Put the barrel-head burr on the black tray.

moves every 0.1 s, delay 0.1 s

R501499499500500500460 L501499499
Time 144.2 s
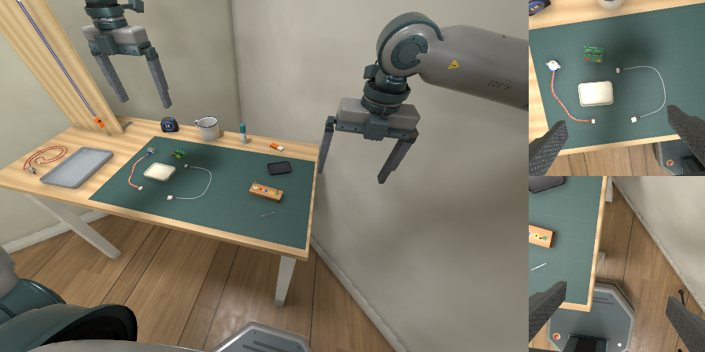C546 R551589336500600500597500475128e627536301 L418570388500600500597500475128e379494312

R495501503498501501460
R487504509496503503460
R474509518491506505460
R462513527487509507460
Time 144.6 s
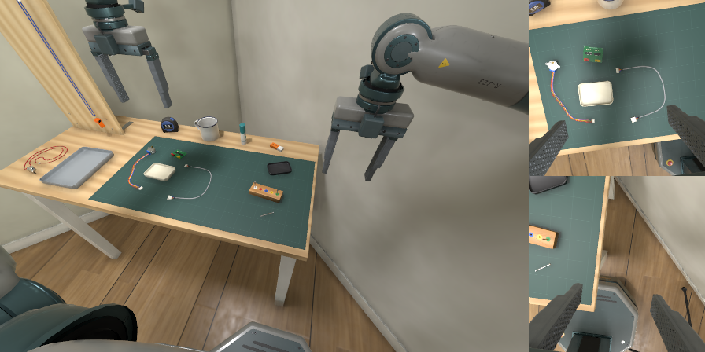C546 R548590338498600497596501473074e626537303 L418570388500600500597500475128e379494312

R454517533484512509465
R450519536484513509500 L500499498
R449521535484513510500
R449522534484512510500
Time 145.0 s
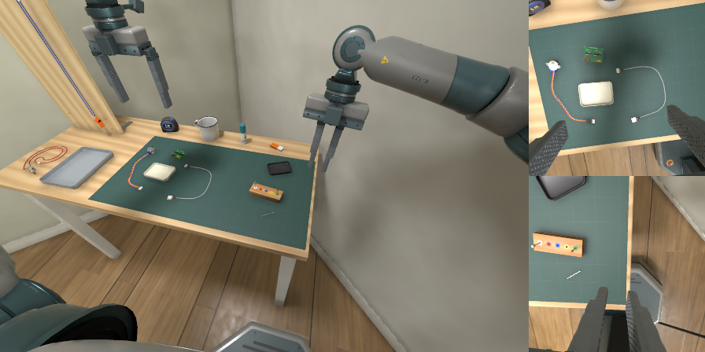C546 R533596350487597478592504460025e612543313 L418570388500600500597500475128e379494312

R449523532484512510500 L501498498
R449525531484513510500
R449529528484513510500
R449533525484513510500
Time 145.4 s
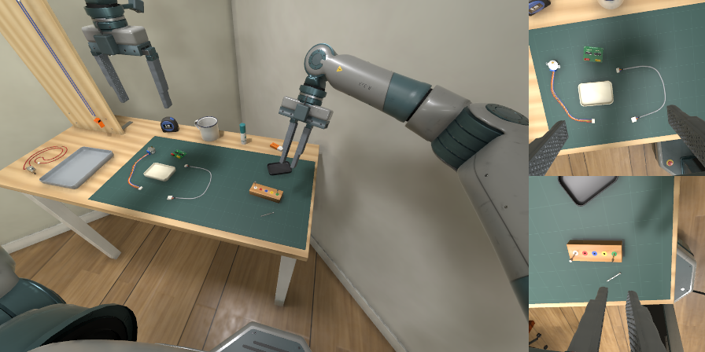C546 R515604362471588462584504446025e592553322 L418570388500600500597500475128e379494312

R452536519485512509500
R458538512486512508500
R468534504489510507500
R480528498492507506500
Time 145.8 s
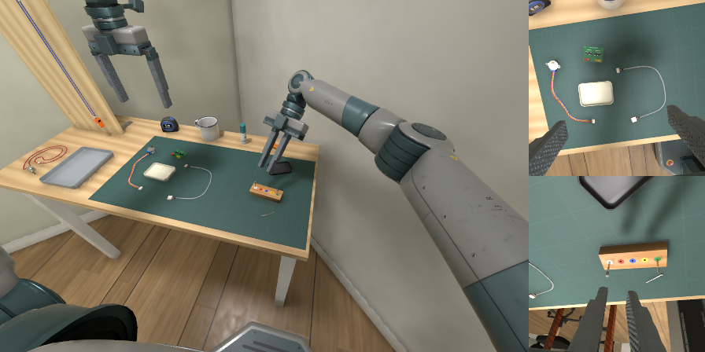C546 R499617368456576451575501434025e572564326 L418570388500600500597500475128e379494311

R490517496496504504500
R496508497
hold
R500500498500501500500
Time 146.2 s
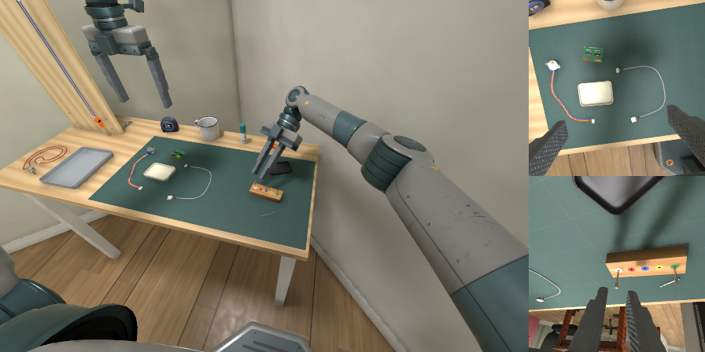C546 R495623368451571449572500431025e566571325 L418569388500600500597500475128e379494311

hold
R501499498
R501500498
R500504497
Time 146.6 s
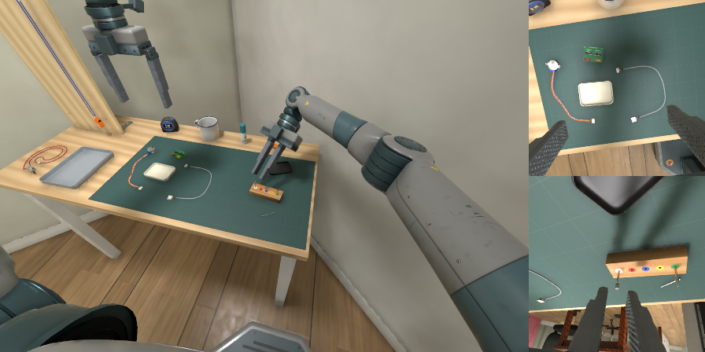C546 R495623368450571449571500430025e567572325 L418570388500600500597500475128e379494312

R498510495
R497515494
R497517494
R498515496
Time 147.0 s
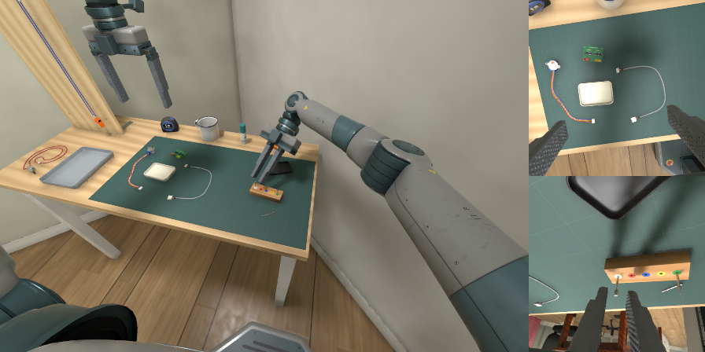C546 R494627367450571449571500430025e567573325 L418570388500600500597500475128e379494312

R500511497501500500500
hold
hold
hold
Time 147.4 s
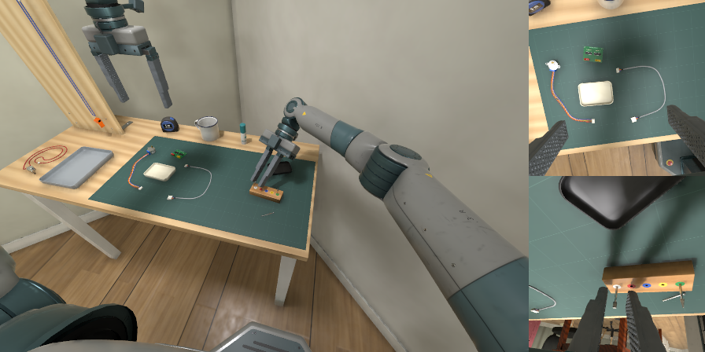C546 R494631366450571450572500430025e567576324 L418570388500600500597500475128e379494312

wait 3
R501498497
hold
R501498497
hold
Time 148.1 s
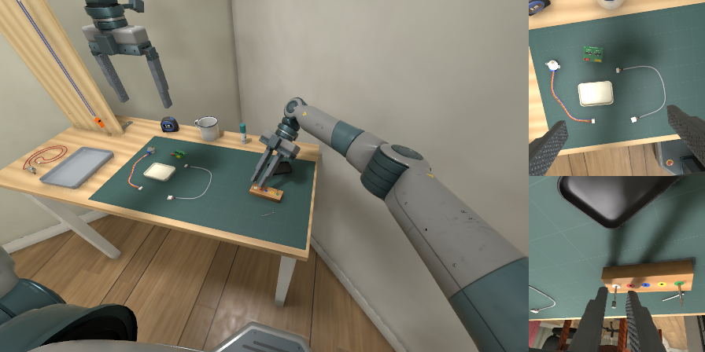C546 R494631366451571450571500430025e567576324 L418570388500600500597500475128e379494312

hold
R500499499
R499500499
hold
R500499499
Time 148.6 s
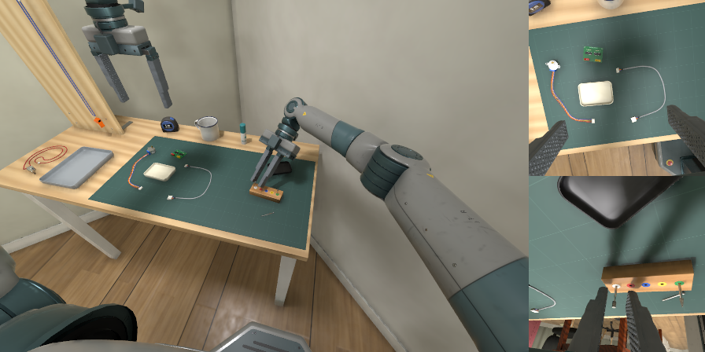C546 R494631366450571450571501430025e567576324 L418570388500600500597500475128e379494312

hold
hold
hold
R501499498500500500476
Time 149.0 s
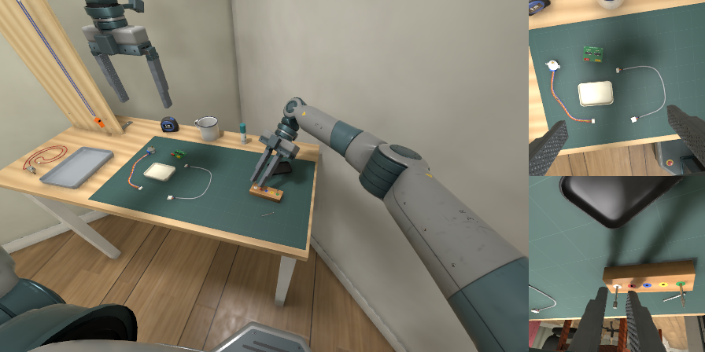C546 R494631366450571450571501430025e567576325 L418570388500600500597500475128e379494312

hold
hold
hold
hold
R501496498
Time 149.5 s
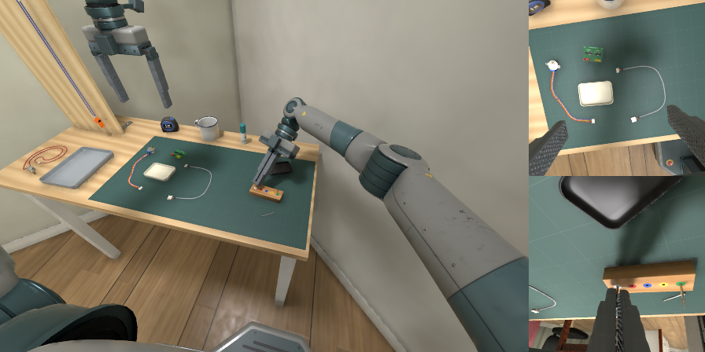C546 R494631366450571450571500430004e567576325 L418570388500600500597500475128e379494312

R501493498
R501489498
R500486498
R500486498
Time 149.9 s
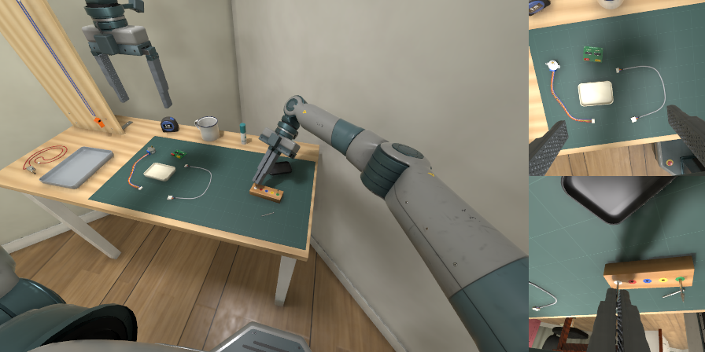C546 R494629366451571450571500430004e567575325 L418570388500600500597500475128e379494312

R500487498
R501491499
hold
hold
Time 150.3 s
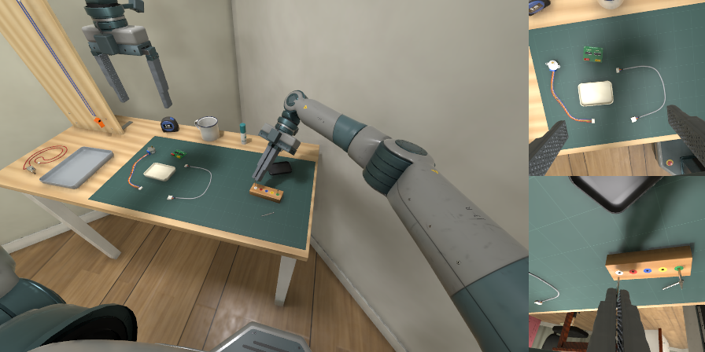C546 R494625366451571450571500430004e568573325 L418570388500600500597500475128e379494312

hold
R502496500503500497500
R504493502506501494500
R508491508510501490500
R511492512512502486500e503474503
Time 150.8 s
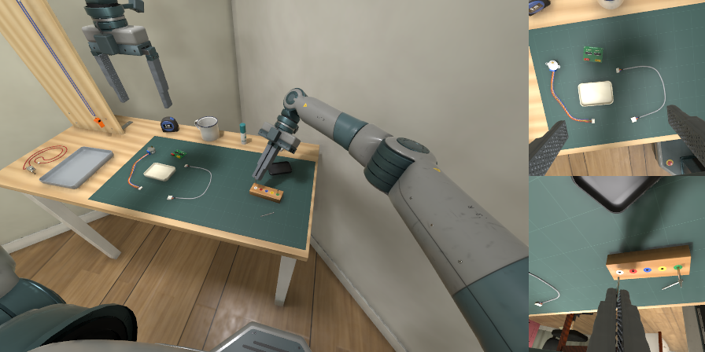C546 R494624367453574452571500430004e569572325 L418570388500600500597500475128e379494311

R513494515514502484500e502469503
R514495516515502483500e500471503
R514496517515502483500
R514497517515502483500
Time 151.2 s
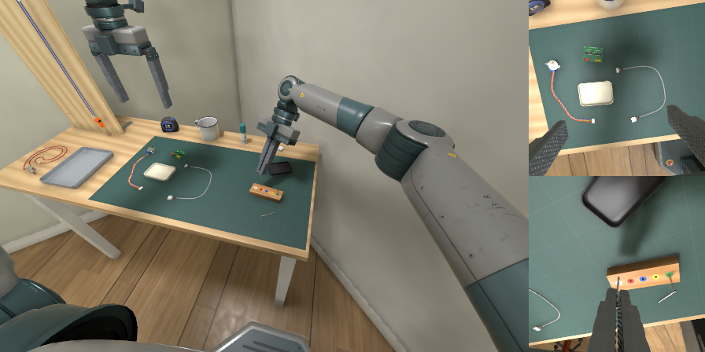C546 R498623372466587465570498428004e571562326 L418570388500600500597500475128e379494312

R514498517515502483500
R514499516516502483500
R514500516515502483500
R513501516515502483500
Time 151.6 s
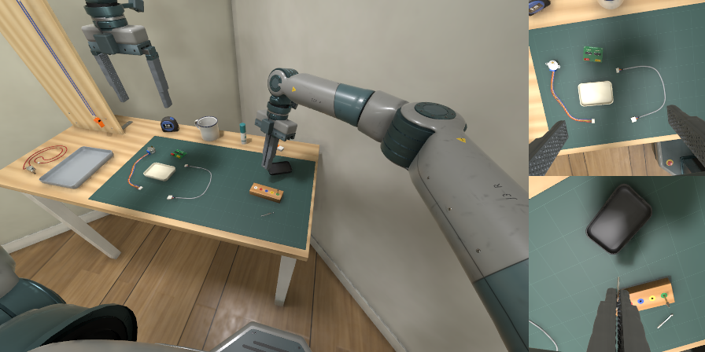C546 R503622378485597482567497426004e570554327 L418569388500600500597500475128e379494312

R513502516515502483500
R513503516516502483500
R513504515516502483500
R512505515515503483500
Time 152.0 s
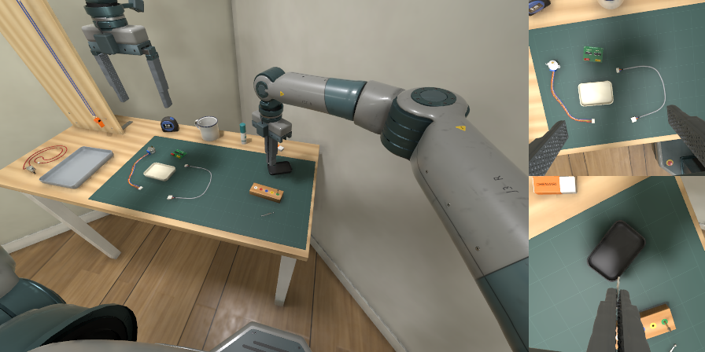C546 R507623384505600500565497424004e567548327 L418569388500600500597500475128e379494312

R512507514515503482500
R511508513515502482500
R510510511515502482500
R509512510515502483500
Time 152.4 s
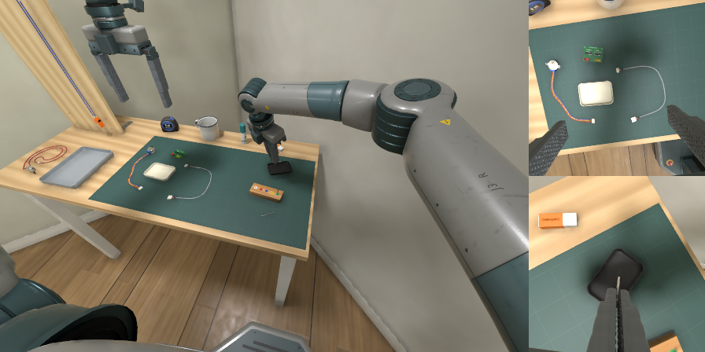C546 R511626390526595517562497421004e560545327 L418569388500600500597500475128e379494312

R507514508515502483500
R506515506515502484500
R503513503513501486500
R502510501510501490500
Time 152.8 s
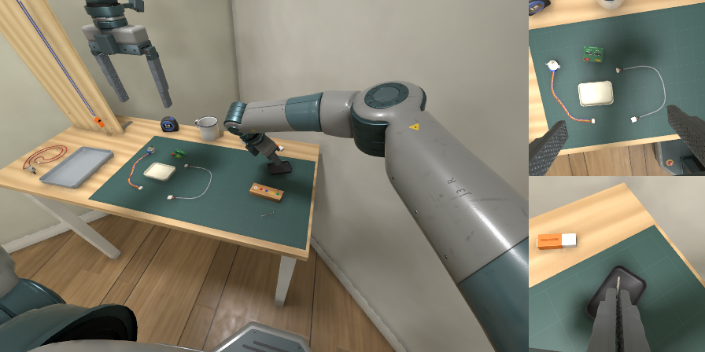C546 R514631393546583532559499419004e550547327 L418569388500600500597500475128e379494312

R501509499
R501510499e494516500
R501510499e498517501
R500508499e499517500
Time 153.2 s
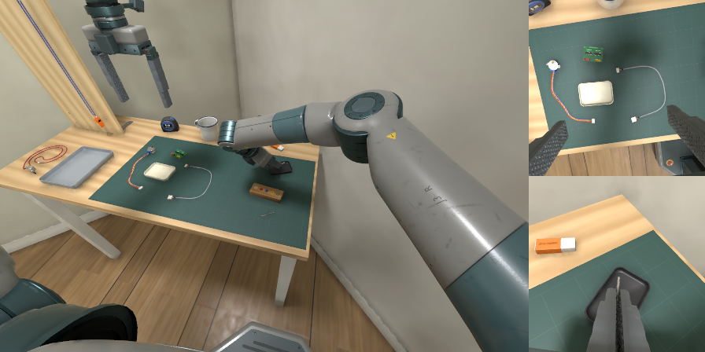C546 R514635394553576538558500419004e546551326 L418569388500600500597500475128e380494312

R500504498e500512500
R500501498
R501500498
hold
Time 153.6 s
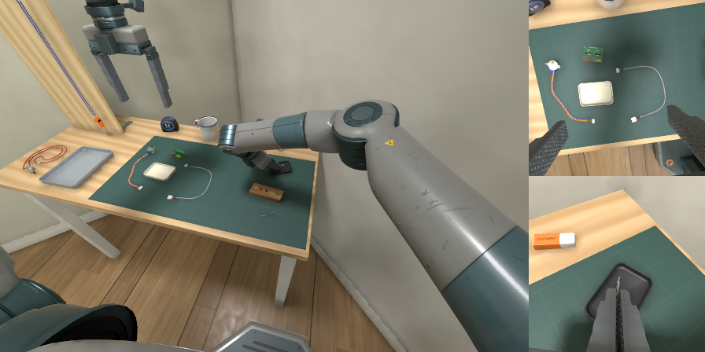C546 R514637394553576538558500419004e546554326 L418569388500600500597500475128e379494312

hold
R501499499500500500510
hold
hold
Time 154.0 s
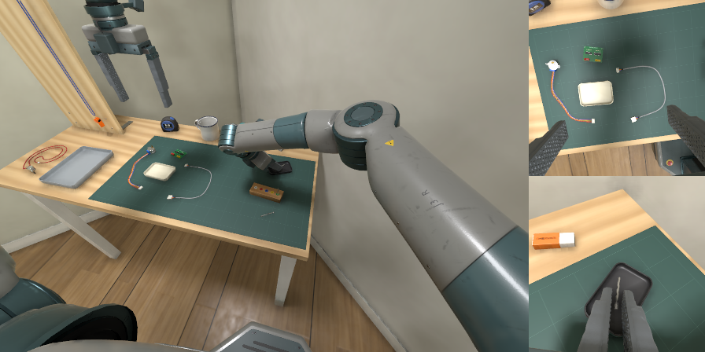C546 R514637394553576538558500419014e546554326 L418569388500600500597500475128e379494312

hold
R501495499
R500487498
R499474497
R496460495
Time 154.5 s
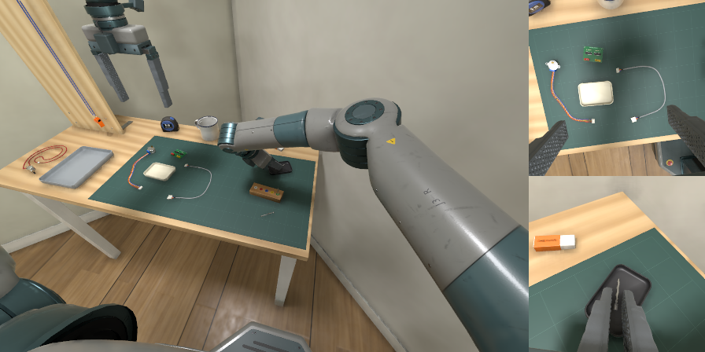C546 R514635394553576538559500419014e546553326 L418569388500600500597500475128e379494312

R492449493
R488442490
R486446488
R487456488
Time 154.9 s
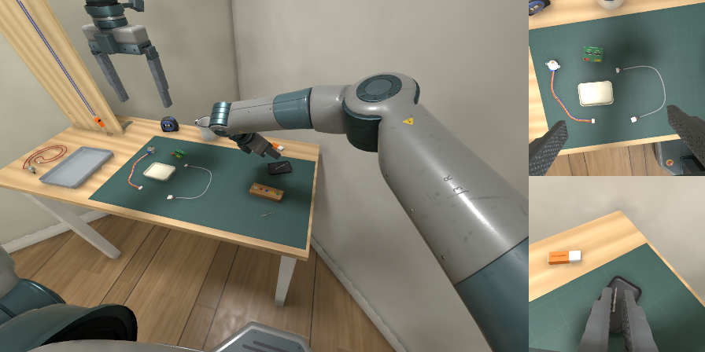C546 R511618391553576539559501419014e547543326 L418569388500600500597500475128e379494312

R490471491
R495485495
hold
hold
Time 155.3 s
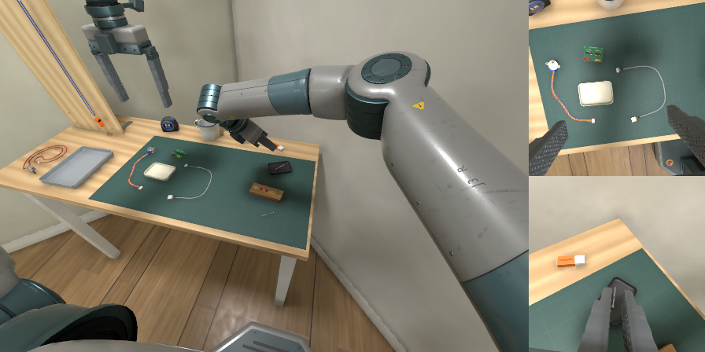C546 R507609389553576538559500419014e545536325 L418569388500600500597500475128e380494312

hold
hold
hold
hold
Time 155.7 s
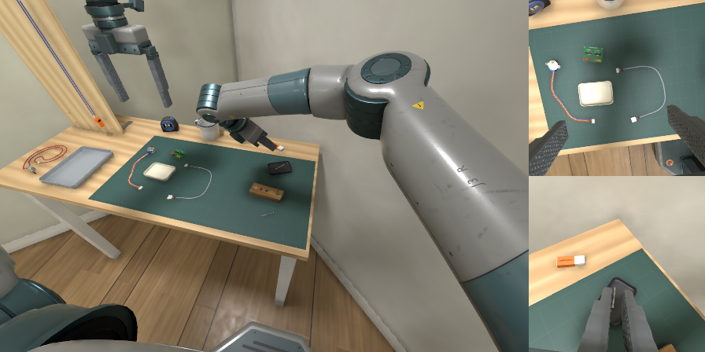C546 R507608389553576538558500419014e545536325 L418569388500600500597500475128e379494312

hold
hold
hold
hold
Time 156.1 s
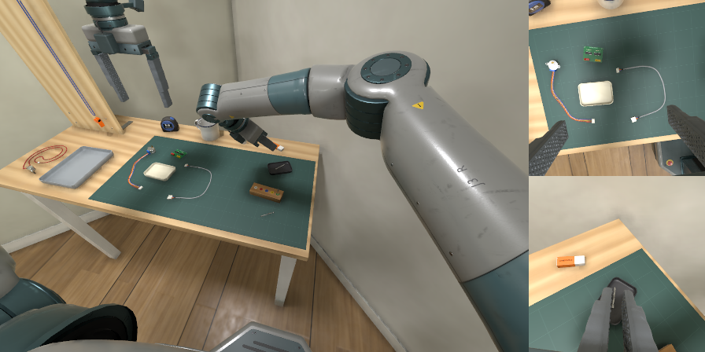C546 R507608389553576538558500419014e545536325 L418569388500600500597500475128e379494312

done
